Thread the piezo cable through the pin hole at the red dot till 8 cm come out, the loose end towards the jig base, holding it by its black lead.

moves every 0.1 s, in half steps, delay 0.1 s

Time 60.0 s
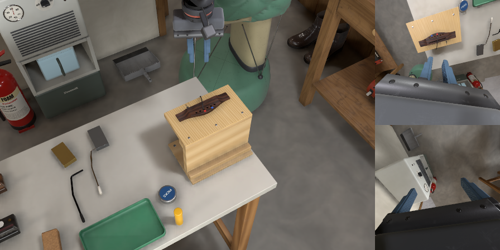C554 R362684587500600500536500407110e383676703 L503676426500600493400500498024e603658499

hold
hold
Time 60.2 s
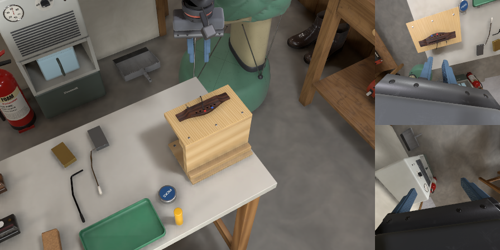C554 R362684587500600500536500407110e383676703 L503676426500600493400500498024e603658499

hold
hold
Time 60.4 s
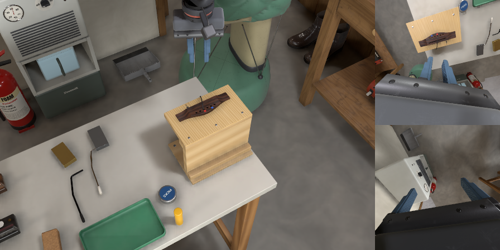C554 R362684587500600500536500407110e383676703 L503676426500600493400500498024e603658499

hold
hold
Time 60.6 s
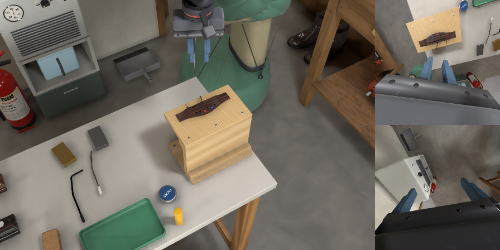C554 R362684587500600500536500407110e383676703 L503676426500600493400500498024e603658499

hold
hold
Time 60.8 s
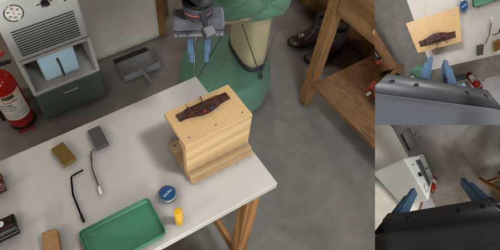C554 R362684587500600500536500407110e383676703 L503676426500600493400500498024e603658499

hold
hold
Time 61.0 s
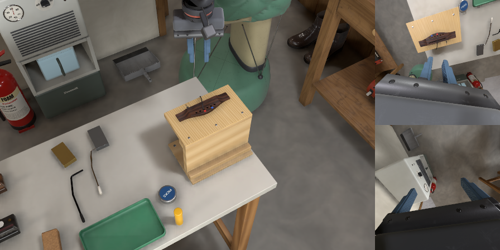C554 R362684587500600500536500407110e383676703 L503676426500600493400500498024e603658499

hold
hold
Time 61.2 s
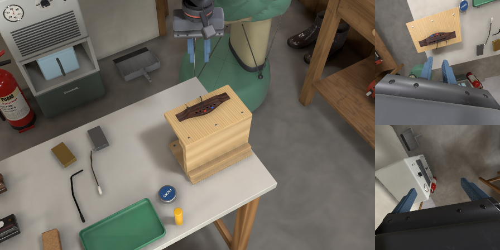C554 R362684587500600500536500407110e383676703 L503676426500600493400500498024e603658499

hold
hold
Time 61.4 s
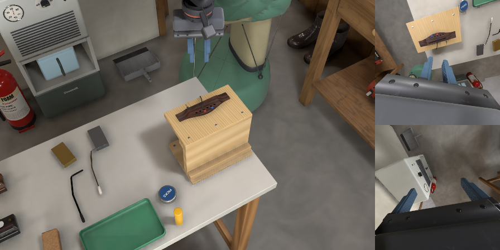C554 R362684587500600500536500407110e383676703 L503676426500600493400500498024e603658499

done
